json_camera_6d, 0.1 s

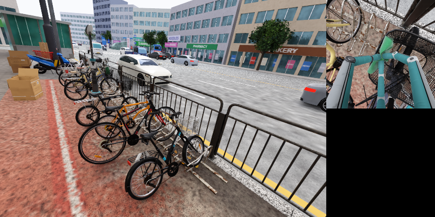R -1926 -1429 4686, -10 78 61, 53 56 -63, 3, tips 0 -3 200, 8 7 200, -8 6 200. Base. Camera 1707, 9 -92 -39
{"arm": {"position": [-1.926, -1.429, 4.686], "rotation": [0.839, -0.263, 0.476, 0.534, 0.562, -0.632], "gripper": 0.003, "thumb": [0.000, -0.003, 0.200], "index": [0.008, 0.007, 0.200], "middle": [-0.008, 0.006, 0.200]}, "base": [0.000, 0.000, 0.000]}

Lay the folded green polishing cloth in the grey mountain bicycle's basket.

{"arm": {"position": [-1.927, -1.414, 4.691], "rotation": [0.841, -0.261, 0.473, 0.531, 0.562, -0.634], "gripper": 0.012, "thumb": [0.000, 0.013, 0.193], "index": [-0.010, -0.005, 0.191], "middle": [0.010, -0.006, 0.191]}, "base": [0.000, 0.000, 0.000]}
